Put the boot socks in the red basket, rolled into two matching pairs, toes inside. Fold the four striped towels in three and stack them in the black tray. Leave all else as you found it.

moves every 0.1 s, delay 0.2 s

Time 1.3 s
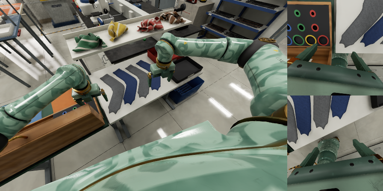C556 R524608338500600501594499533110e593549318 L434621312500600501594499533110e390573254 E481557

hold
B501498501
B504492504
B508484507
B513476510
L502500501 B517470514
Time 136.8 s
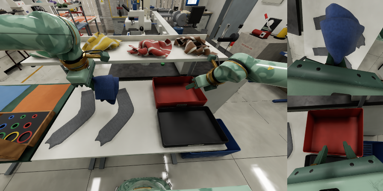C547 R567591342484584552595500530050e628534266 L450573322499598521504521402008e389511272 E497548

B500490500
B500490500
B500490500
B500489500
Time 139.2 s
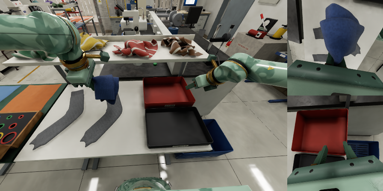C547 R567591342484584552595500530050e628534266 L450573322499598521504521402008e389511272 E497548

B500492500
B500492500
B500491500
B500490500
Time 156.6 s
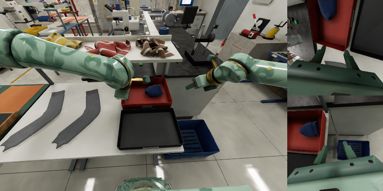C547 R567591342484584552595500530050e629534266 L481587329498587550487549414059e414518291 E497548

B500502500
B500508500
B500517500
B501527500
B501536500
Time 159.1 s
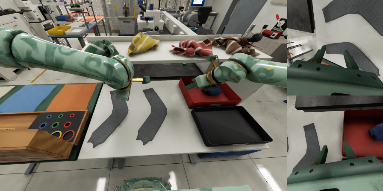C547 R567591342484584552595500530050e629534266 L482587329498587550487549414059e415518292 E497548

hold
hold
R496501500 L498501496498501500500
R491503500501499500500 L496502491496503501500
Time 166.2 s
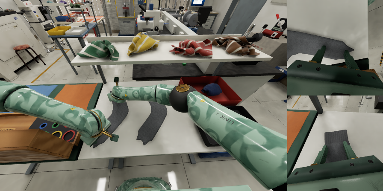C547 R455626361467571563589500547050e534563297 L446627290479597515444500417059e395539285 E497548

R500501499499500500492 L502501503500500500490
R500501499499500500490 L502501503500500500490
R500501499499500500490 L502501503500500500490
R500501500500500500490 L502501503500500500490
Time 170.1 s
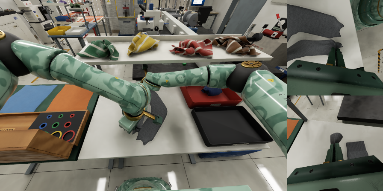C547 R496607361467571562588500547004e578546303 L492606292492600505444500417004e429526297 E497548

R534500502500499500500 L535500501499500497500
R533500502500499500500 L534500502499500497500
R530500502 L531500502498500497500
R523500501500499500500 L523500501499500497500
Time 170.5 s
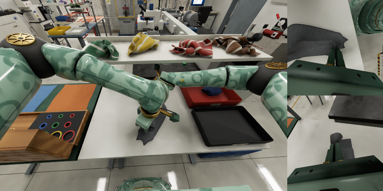C547 R512608362466571562587500549004e594545298 L509606293497600502444500417004e443529298 E497548

R515500501 L514500500499500498500
R507500501 L506500500
R502500500 L502500500
hold
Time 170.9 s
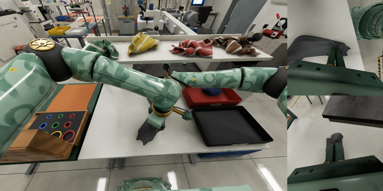C547 R521608363465571561587500550004e599544295 L517606294500600500444500417004e448531298 E497548

hold
hold
hold
hold
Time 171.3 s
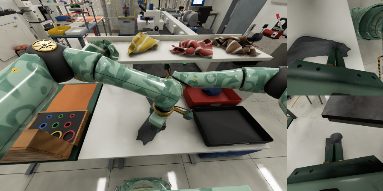C547 R521608363465571561587500550004e599544295 L518606294500600500443500418004e448531298 E497548

hold
R502500500 L502500499
R506501500500501500500 L506501500
R512502500500502500500 L511503501
R515504500500502500500 L514505501
R514506501500503500500 L513508502
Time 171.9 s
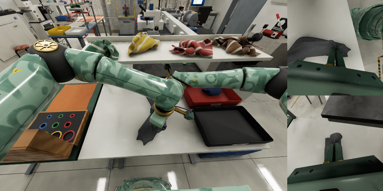C547 R522608363465571561587500549004e600545295 L519607294500600500443500418004e450531298 E497548

R511508501500503500500 L510511503
R506511501500503499500 L505513504
R502513501500503499500 L501515504
R498513501499503499500 L498515504
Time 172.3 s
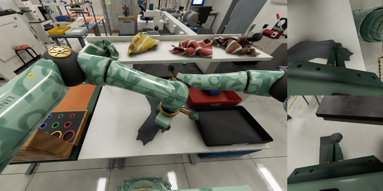C547 R528611363468571563589500545004e603547293 L524611295500600500443500418004e455536298 E497548

R496512500499503500500 L495514503
R492511499 L491512503
R489509500500501500500 L489510502
R486507499500501500500 L486509502
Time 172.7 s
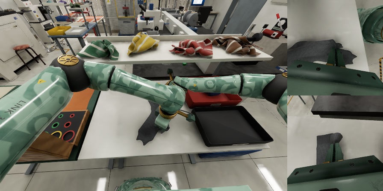C547 R528617364471572563591500542004e600550294 L523617297500600500443500418004e454540298 E497548

R485507499 L485508502
R485506499500501500500 L485508502
R485507499500502500500 L485509501
R485507499 L485508501
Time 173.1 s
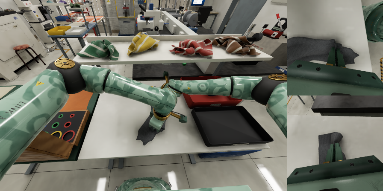C547 R522621364472572563591500540004e594553297 L518621298500600500443500418004e448542299 E497548

R486506499 L487507501
R490503499 L491505501
R494502500 L494503500
R497501500 L497501500
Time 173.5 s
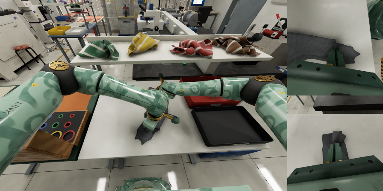C547 R516623363473572564592500539004e590556298 L512625299500600500443500418004e444544299 E497548

hold
R500499499500501500500
hold
hold
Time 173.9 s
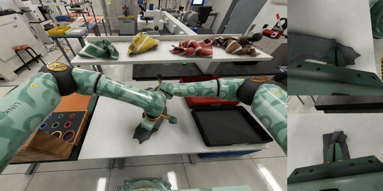C547 R515624364473572564592500539004e589556299 L511625299500600500443500418004e443544299 E497548

R499499500 L498499500
R497498500 L497499500
R495497500 L495498501
R494497499 L493498502
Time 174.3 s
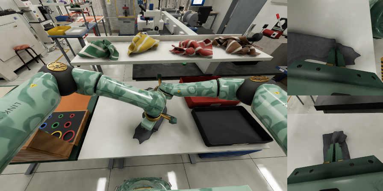C547 R515624364473572564592500538004e588556299 L510625299500600500443500418004e443544299 E497548

R493499499 L492499502
R492500499500500500505 L492501501500500500510
R493501500 L492502499501500500506
R496502500500500500519 L493502497501500500512
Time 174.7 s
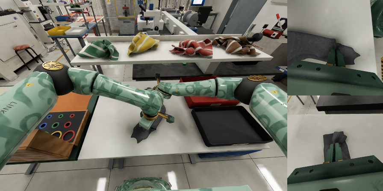C547 R512623364473572564592500538004e587556299 L508625300500600500443500418004e440544299 E497548

R498502499 L494501495
R499501499501500500533 L495501493501500499519
R499501499 L495501493
R499501500500500500523 L495501492501500499515
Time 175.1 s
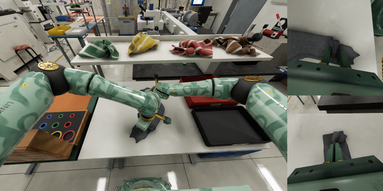C547 R510624364473572564592500538004e585556300 L505625299500600501443501418027e437544299 E497548

R499501500 L495500492
R499501500500500500505 L496500493501500500506
L497500495501500500500
R500500499 L498500497
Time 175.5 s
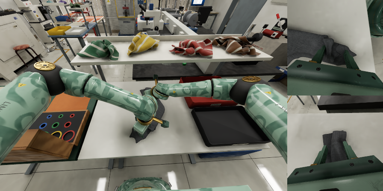C547 R510625364473572564592500538050e584557300 L503626296502600502443503418058e435544299 E497548

hold
hold
hold
R500497499500499500500 L500500499
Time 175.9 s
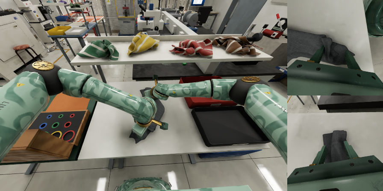C547 R510625364473572564592500538055e584557300 L502626295502600503443504418064e434544299 E497548

R501494499499499499500
R502490497499498499500
R503486496498498499500 L500501500
R507484493498497499500
R511482491498496499500 L500501499
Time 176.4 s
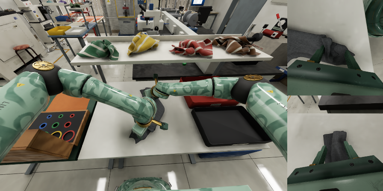C547 R510622363473573563591500540055e586554300 L502626295502600503443504418064e434544299 E497548

R516482489498494499500 L500501499
R520482487498493499500 L500501499
R521482486498493499500 L500501500
R520483486499494499500 L500502499
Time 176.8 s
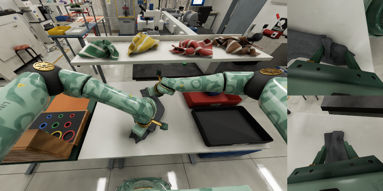C547 R514616360470575559589500545055e592549299 L502627295502600503443504418064e434544299 E497548

R515487489499495500500
R510493493499497500500
R505497497
R501499499
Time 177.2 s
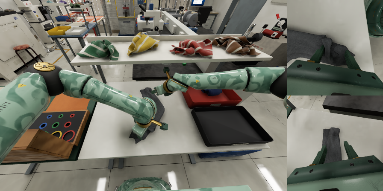C547 R522609354466576555585500553055e602543294 L502627295502600503443504418064e434544299 E497548

R500499500
hold
L499501500
L498499500
L497496501
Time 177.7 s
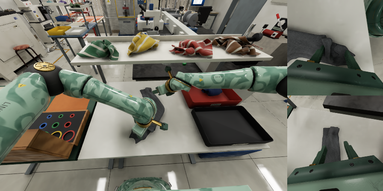C547 R524608353465577554584500554055e603542293 L502627295502600503443503418064e434544299 E497548

L495496501
L494498501
L495502501
L497505500
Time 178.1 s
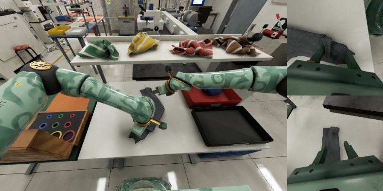C547 R524608353465577554584500554055e603542293 L500626295502600503443504418064e433544299 E497548

L499504500
hold
hold
hold
L501502501500500500491
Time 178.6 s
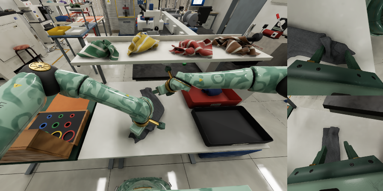C547 R524608354465576554584500554055e603542293 L499627295502600503443503418064e432544299 E497548

L502502502500500500481
L502502503
L502501503500500500492
L503502504
L503502503500500500490
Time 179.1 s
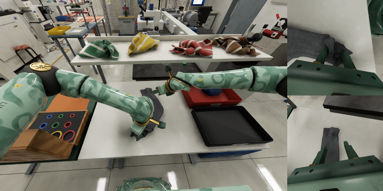C547 R524608354465576554584500554055e603542293 L500627296502600503443503418045e432544299 E497548

L502501503
L502502503500500500491
L503502503
L503502502500500500491
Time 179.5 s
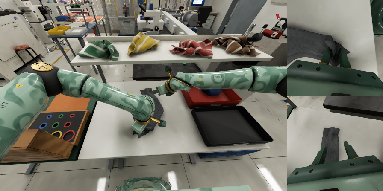C547 R524608354465576554584500554055e603542293 L501627298502600503443504418018e433545299 E497548

L503502503
L502502503500500500495
L502502503500500500495
L502502503
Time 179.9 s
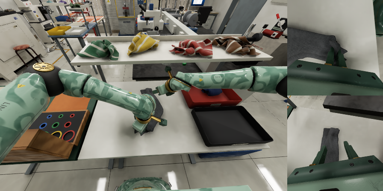C547 R524608354465576554584500554055e603542293 L502627299502600503443504418009e434545299 E497548

L502502502
hold
hold
hold
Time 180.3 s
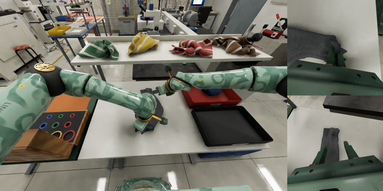C547 R524608354465576554584500554055e603542293 L503627300502600503443504418006e435545299 E497548

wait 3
L501495501
L502489503
L502485504
L501483504
L501483504
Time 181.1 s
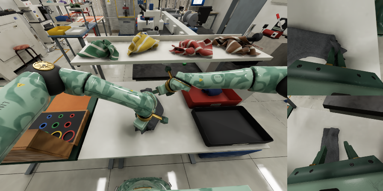C547 R524608353465577554584500554055e603542293 L503625301502600503443504418006e435544299 E497548

L501485503
L501490502
hold
hold
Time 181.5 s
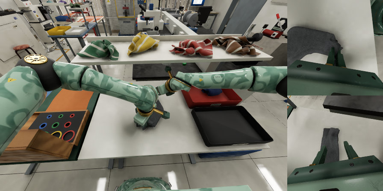C547 R524608353465576554584500554055e603542293 L504618303502600503443504418006e434539299 E497548

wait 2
L498497500
L496494501500499500500
L492488503
L489484504499499500500
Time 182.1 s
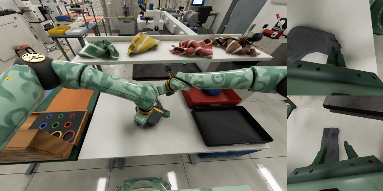C547 R524608353465577554584500554055e603542293 L504617303502600503443504418006e434538299 E497548

L486481505
L485479506499499501500
L485478506499498501500
L485478506499498501500
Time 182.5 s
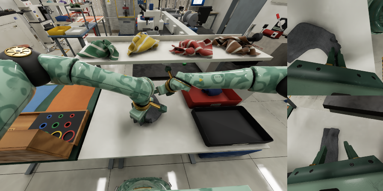C547 R524608353465576554584500554055e603542293 L498610305502600502445503417006e428532298 E497548

L485479506499499501500
L485479506499499501500
L486480506499498501500
L487482505
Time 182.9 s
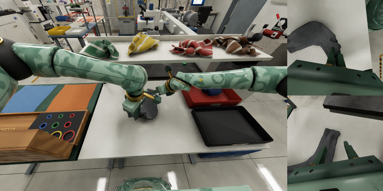C547 R524608354465576554584500554055e603542293 L493602308501600501446502416006e423528296 E497548

L491486504
L494491502
hold
hold
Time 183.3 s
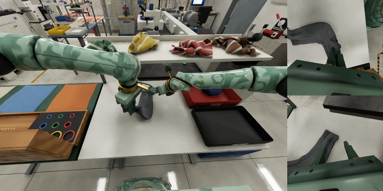C547 R524608354465576554584500554055e603542293 L487594310500600501448501415006e418523294 E497548

L500499500499499500500
hold
L500500499500500500500
L500500499
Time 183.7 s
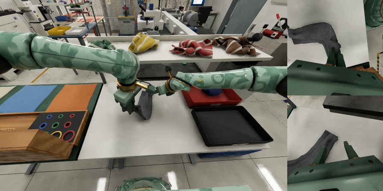C547 R524608353465577554584500554055e603542293 L487593310500600500448500415006e418523294 E497548

hold
hold
hold
R499500498500499501500
R496502494500497503500
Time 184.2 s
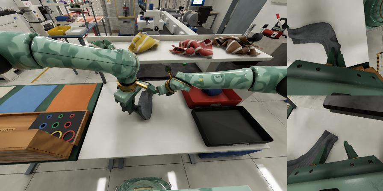C547 R524608353465577554584500554055e603542293 L487593310500600500448500415006e418523294 E497548

R493503490501495507500e510518492
R493503486502494510500e517529486
R495502484504493512500e521533480
R499499483506493513500e523534474
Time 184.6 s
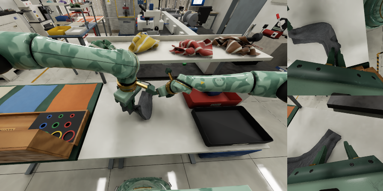C547 R521610350456572553580506559055e607548290 L487593310500600500448500415006e418523294 E497548

R506495484508494512500e525532469
R513493486510495510500e525529465
R517492487511496508500e523523464
R519492489511497506500e520516466
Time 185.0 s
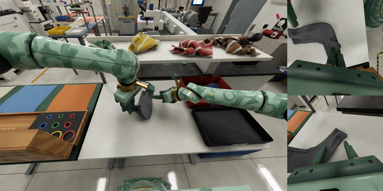C547 R522609344441560554574512566055e614559281 L487593310500600500448500415006e418523294 E497548

R518492490510498504500e517511471
R515493492508498502500e513507477
R510496495506499501500
R504498498
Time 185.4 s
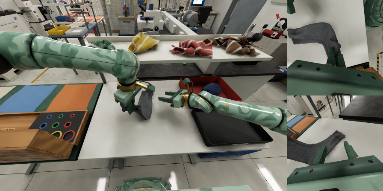C547 R530606339435547560570507571055e623566268 L487593310500600500448500415006e418523294 E497548

hold
R500499500
hold
hold
hold
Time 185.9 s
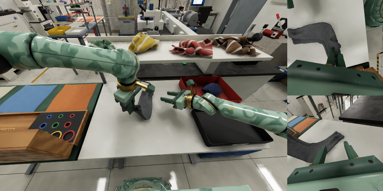C547 R532605338434545561570505572055e625567263 L487593310500600500448500415006e418523294 E497548

R499499499498500501500
R498499498496501503500
R497499497495502506500
R496499495492504508500e500501499
R496499494490505510500e500499500
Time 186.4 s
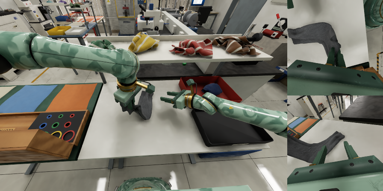C547 R531605338434545560570510571055e625567264 L487593310500600500448500415006e418523294 E497548

R495498494488505512500e500499500
R494498493485505514500
R493497492482506516500e500500500
R492497491480508518500e500500500
